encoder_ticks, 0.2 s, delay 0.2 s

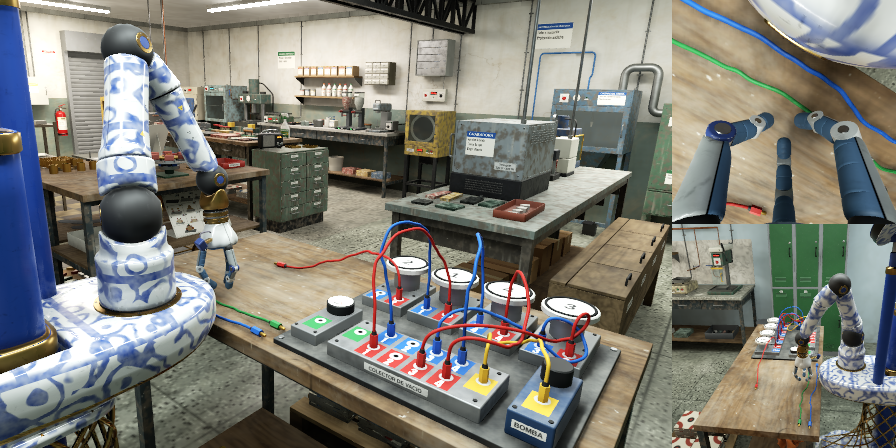R joints -67 23 -49 144 25 26 -92, 311 72 906, -1 -12 -99, 1 99 -12, 28, tips 0 -22 147, 19 11 146, -19 11 146. Torso joints 573. Base. Camera -357 -847 1363, 74 62 -26, 65 -76 3
1287,2309,1495,3686,2336,2340,998,28,0,-22,147,19,11,146,-19,11,146,573,0,0,2048

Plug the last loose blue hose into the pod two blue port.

1289,2306,1494,3688,2335,2339,995,28,0,-22,147,19,11,147,-19,12,147,573,-4,-9,2048
